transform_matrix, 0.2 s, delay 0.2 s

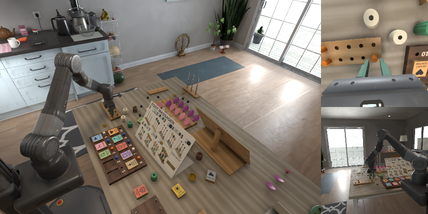R 505 351 66, 0 0 -100, 2 -100 0, 31. Base. Camera 230 -735 1042, 43 63 -65, 84 -54 3
matrix: 1.000 0.017 0.000 0.505 0.017 -1.000 -0.002 0.351 0.000 0.002 -1.000 0.066; gripper: 0.031
base: 0.000 0.000 0.000

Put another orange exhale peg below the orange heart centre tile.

matrix: 1.000 0.017 0.000 0.504 0.017 -1.000 -0.002 0.348 0.000 0.002 -1.000 0.057
